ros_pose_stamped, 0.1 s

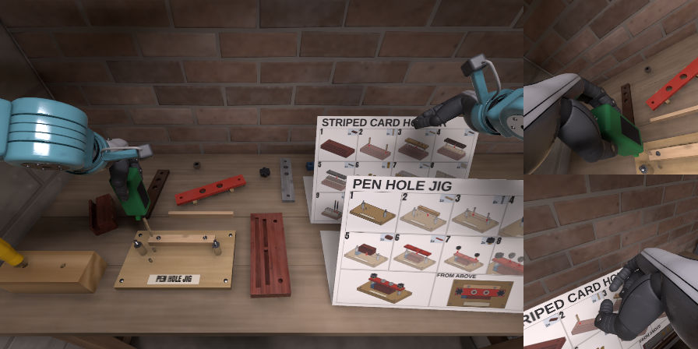R 562 -331 1174, 54 45 -71, 64 -77 0, 7, tips 17 31 107, 18 63 108, 6 43 74. L 450 261 1093, 2 -2 -100, -93 -38 -1, 32, tips -3 -22 121, 24 -65 125, 7 -71 126. Base. Head 0 45. Camera 126 0 1442, 71 0 -70, 0 -100 0
right_pose: {position: {x: 0.5617, y: -0.3307, z: 1.1738}, orientation: {x: -0.869, y: -0.316, z: -0.358, w: 0.131}}
right_gripper: {position: 0.0074}
right_thumb: {thumb_x: 0.0174, thumb_y: 0.0308, thumb_z: 0.1068}
right_index: {index_x: 0.0177, index_y: 0.0629, index_z: 0.1078}
right_middle: {middle_x: 0.0064, middle_y: 0.0434, middle_z: 0.0738}
left_pose: {position: {x: 0.4501, y: 0.2606, z: 1.0928}, orientation: {x: 0.830, y: -0.558, z: 0.016, w: 0.003}}
left_gripper: {position: 0.0316}
left_thumb: {thumb_x: -0.0031, thumb_y: -0.0216, thumb_z: 0.1214}
left_index: {index_x: 0.0244, index_y: -0.0650, index_z: 0.1246}
left_middle: {middle_x: 0.0069, middle_y: -0.0714, middle_z: 0.1255}
base: {forward: 0.0000, left: 0.0000, turn_left: 0.000}
head: {pan: 0.002, tilt: 0.781}

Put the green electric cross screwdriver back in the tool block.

right_pose: {position: {x: 0.5614, y: -0.3308, z: 1.1739}, orientation: {x: -0.869, y: -0.316, z: -0.358, w: 0.131}}
right_thumb: {thumb_x: 0.0173, thumb_y: 0.0305, thumb_z: 0.1067}
right_index: {index_x: 0.0181, index_y: 0.0627, index_z: 0.1083}
right_middle: {middle_x: 0.0064, middle_y: 0.0436, middle_z: 0.0741}
left_pose: {position: {x: 0.4501, y: 0.2606, z: 1.1028}, orientation: {x: 0.829, y: -0.559, z: 0.016, w: 0.003}}
left_gripper: {position: 0.0172}
left_thumb: {thumb_x: 0.0179, thumb_y: -0.0626, thumb_z: 0.1074}
left_index: {index_x: 0.0203, index_y: -0.0411, index_z: 0.1143}
left_middle: {middle_x: 0.0051, middle_y: -0.0556, middle_z: 0.1197}
